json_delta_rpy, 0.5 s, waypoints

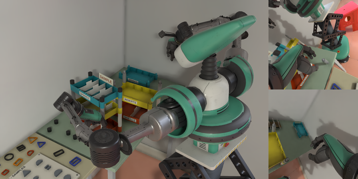R 377 -169 348, 7 -4 -100, 79 -60 8, 24, tips 15 27 124, 24 67 125, 6 66 125, -10 40 66, -21 39 59. L 346 353 151, -3 -8 -100, 40 91 -9, 30, tips 15 -24 124, 24 -69 125, 6 -69 125, -10 -41 66, -22 -39 59. Base. Camera -424 909 978, 59 -60 -53, -70 -72 3

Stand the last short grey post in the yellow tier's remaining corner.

{"right": {"position": {"x": -0.3, "y": 0.3, "z": -0.2}, "thumb": {"thumb_x": 0.1, "thumb_y": 0.2, "thumb_z": 0.0}, "index": {"index_x": 0.0, "index_y": 0.1, "index_z": 0.0}, "middle": {"middle_x": 0.0, "middle_y": 0.5, "middle_z": 0.0}, "ring": {"ring_x": 0.0, "ring_y": 0.0, "ring_z": 0.2}, "little": {"little_x": 0.5, "little_y": 0.2, "little_z": -0.8}}, "left": {"position": {"x": -22.3, "y": -18.4, "z": -57.5}, "rotation": {"roll": 0.5, "pitch": 0.5, "yaw": -13.8}, "thumb": {"thumb_x": 0.1, "thumb_y": -1.5, "thumb_z": 0.0}, "index": {"index_x": 0.0, "index_y": -0.1, "index_z": 0.0}, "middle": {"middle_x": 0.0, "middle_y": 1.0, "middle_z": 0.0}, "ring": {"ring_x": 0.0, "ring_y": 0.0, "ring_z": 0.1}, "little": {"little_x": 0.5, "little_y": 0.2, "little_z": -0.6}}}
